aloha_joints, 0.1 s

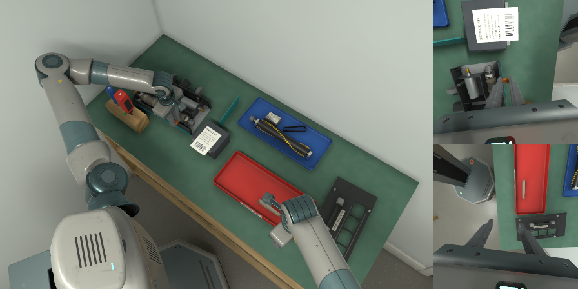R joints 113 21 -105 113 -72 76 -23, 503 -38 266, 0 0 -100, 94 33 0, 72. L joints 63 104 -82 126 84 -71 149, 319 570 108, 0 0 -100, -81 -58 -1, 19. Torso joints 747. Base. Camera 302 -175 1297, 10 43 -89, 93 -36 -7
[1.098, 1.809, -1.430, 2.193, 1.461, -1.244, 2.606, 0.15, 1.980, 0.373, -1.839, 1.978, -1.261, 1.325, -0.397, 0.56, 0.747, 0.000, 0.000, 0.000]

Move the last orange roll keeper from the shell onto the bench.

[1.036, 1.816, -1.549, 2.255, 1.342, -1.109, 2.693, 0.00, 1.978, 0.371, -1.840, 1.974, -1.262, 1.325, -0.399, 0.56, 0.748, 0.000, 0.000, 0.000]
